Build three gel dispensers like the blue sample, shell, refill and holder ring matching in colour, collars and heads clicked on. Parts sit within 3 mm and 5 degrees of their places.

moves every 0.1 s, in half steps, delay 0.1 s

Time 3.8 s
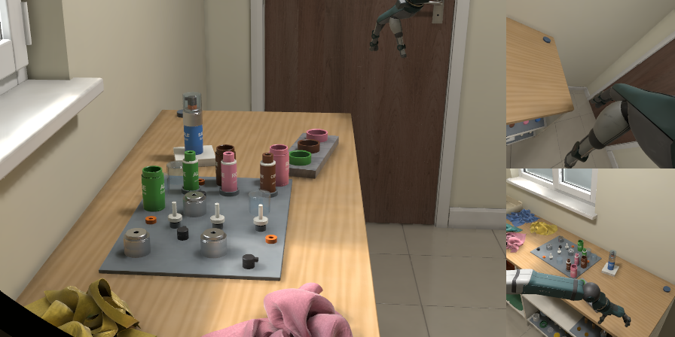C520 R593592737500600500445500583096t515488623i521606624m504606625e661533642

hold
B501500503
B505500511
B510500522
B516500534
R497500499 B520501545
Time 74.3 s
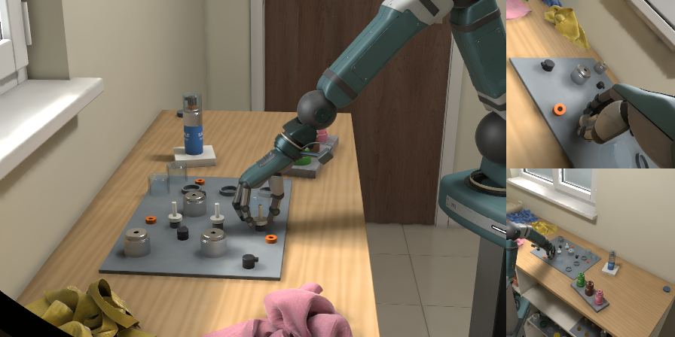C520 R503640563500600500402500478023t515528625i524566625m506567625e596530587

Rt501514496i499494499m500494498
R500488500t501512497m500494498
R500468500t501513497i499493499m500494498
R498448511500502500500i499493498
R496440529500506500500
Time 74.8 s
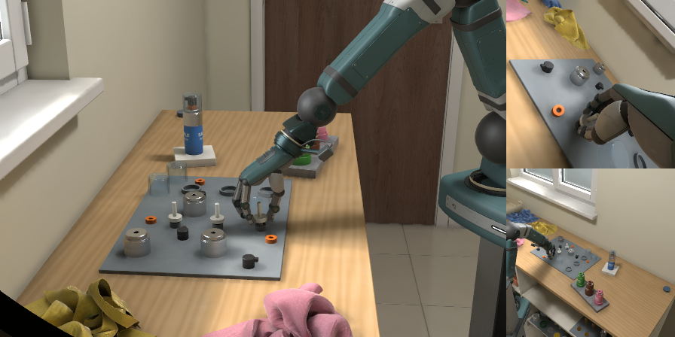C520 R503635563500600500402500478021t515530624i524566626m506566625e600529588

R498438555500512500500
R499440580500518500500
R499444597500522500500
R503452606500524500500
R507456611502524499500
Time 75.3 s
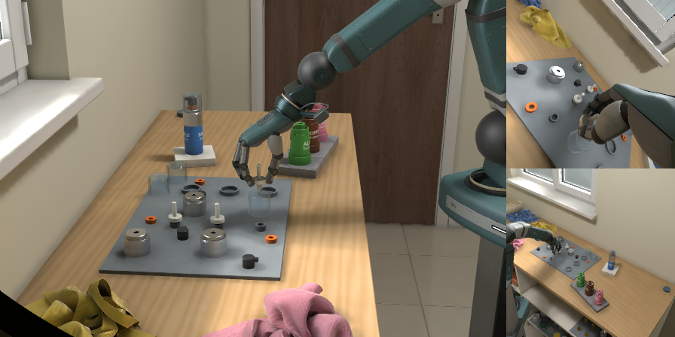C520 R503621580499600500400499492020t515530624i524565625m506566625e610526593

R512460613502524499500
R517462616502526499500
R524466617502526499500
R530468615502526499500
R536472615502526499500
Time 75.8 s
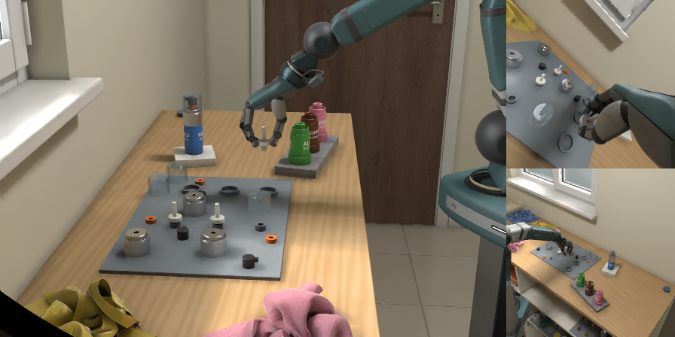C520 R507611607500600500401500514020t515530624i524565625m506566625e618524596

R540474613502528499500
R546478613502528499500
R551482609502528499500
R556488605502526499500
R554496595501524497500
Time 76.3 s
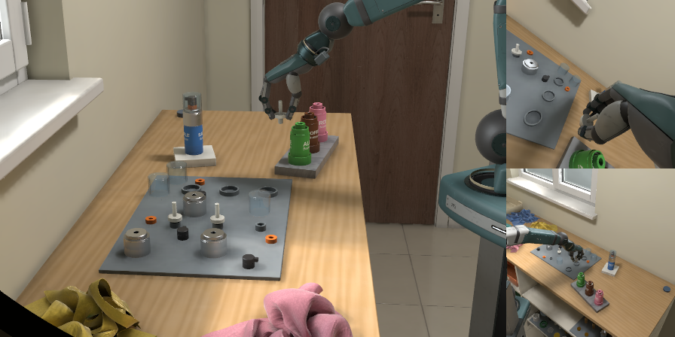C520 R518605633499600500407500537020t515530624i524565625m506566625e625524596

R548508580501520497500
R537518556502516499500t502513496m500494498
R524528534
R511524517
hold
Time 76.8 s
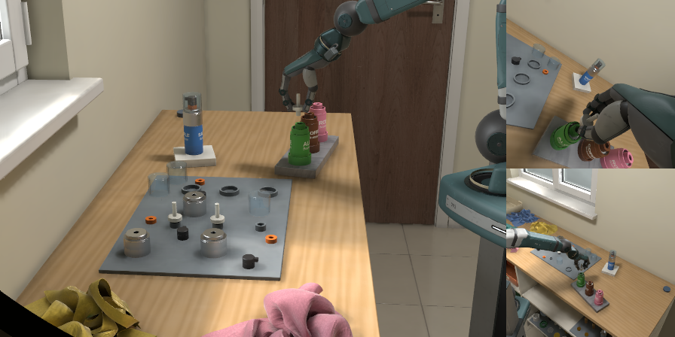C520 R527608647500600500413500549020t515530624i524565625m506566625e625524596

R501504504
hold
hold
hold
R502502499
R501506497
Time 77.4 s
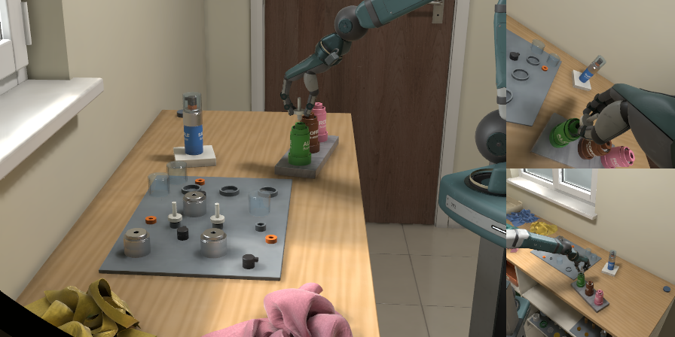C520 R527609648500600500413500549020t515530624i524565625m507566625e625524596

R501506497
R501508497
R502508499
R500510500
R500510500
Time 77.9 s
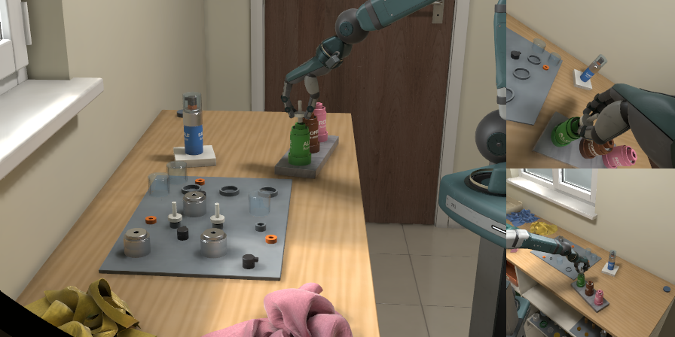C520 R527611647500600500413500549020t515530624i524565625m507566625e625524597

R500512500
R500510500
R500510500
R500510500
R500510500
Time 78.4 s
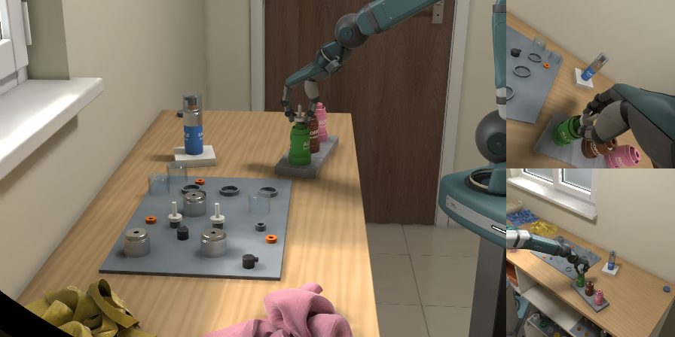C520 R527614647500600500413500549020t515530624i524565625m507566625e624524597

R500510500
hold
hold
R502502499
Rt502512497
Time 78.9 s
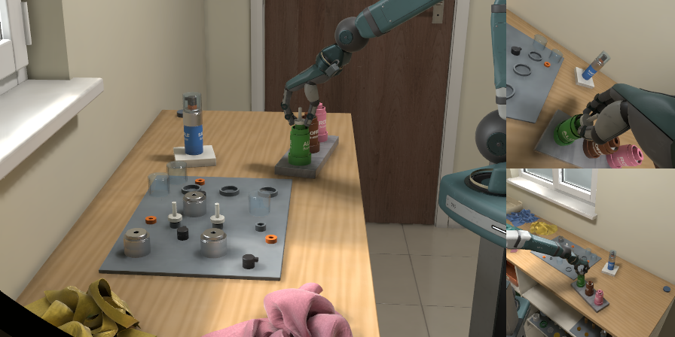C520 R527615647500600500413500549020t515530624i524565625m507566625e623524597

R500502500
Rt501506499i499497499m500497499
Rt499500500i500500501m500501500
Rt500498500i500502500m500503500
Rt500496500i500504500m500505500
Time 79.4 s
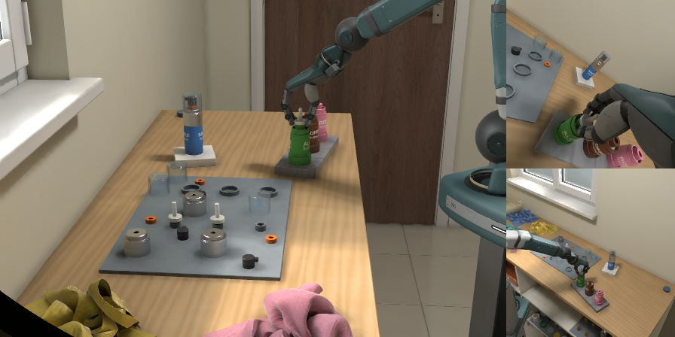C520 R527615647500600500413500549023t515528625i524566626m507566625e623524597

Ri500505499m500505500
Rt500497500i500504500m500502500
Rt500497500i500502500
hold
R500488500t500495500i500503500m500504500
